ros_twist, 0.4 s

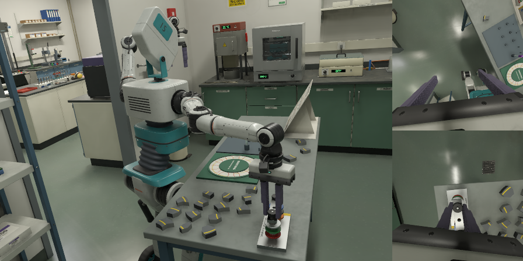R -175 -780 933, 0 0 -100, -16 99 0, 29. L 437 243 1277, 0 0 -100, 0 -100 0, 128. Base. Camera -918 -1236 1519, 66 67 -32, 69 -72 -10

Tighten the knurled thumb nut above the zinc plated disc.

right_twist: {linear: {x: 0.000, y: 0.000, z: 0.000}, angular: {x: 0.00, y: 0.00, z: -2.17}}
right_gripper: {position: 0.018}
left_twist: {linear: {x: 0.000, y: 0.000, z: 0.000}, angular: {x: 0.00, y: 0.00, z: 0.00}}
left_gripper: {position: 0.128}
cmd_vel: {linear: {x: 0.000, y: 0.000}, angular: {z: 0.000}}
